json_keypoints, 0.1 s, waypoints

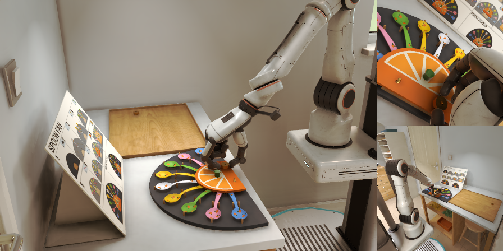R 508 212 27, 0 -1 -100, 100 9 0, 13, tips 24 42 155, 25 91 156, 9 61 102, -14 57 90, -30 56 81. Base. Camera 732 1252 627, -10 -91 -39, -99 12 -2
{"arm": {"points": [508.7, 213.8, 146.7, 491.9, 211.0, 26.8, 524.7, 214.0, 26.7], "thumb": [24.1, 41.6, 154.5], "index": [24.6, 90.6, 156.1], "middle": [9.0, 61.2, 102.1], "ring": [-13.7, 56.9, 90.1], "little": [-30.1, 56.0, 81.3]}, "base": [0.0, 0.0, 0.000]}

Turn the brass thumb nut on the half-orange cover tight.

{"arm": {"points": [509.7, 211.6, 148.4, 492.6, 210.2, 28.4, 526.4, 213.5, 28.4], "thumb": [23.9, 41.9, 154.5], "index": [24.4, 91.0, 156.5], "middle": [9.0, 62.1, 105.0], "ring": [-13.7, 57.0, 92.6], "little": [-30.2, 56.0, 83.6]}, "base": [0.2, -0.4, 0.000]}
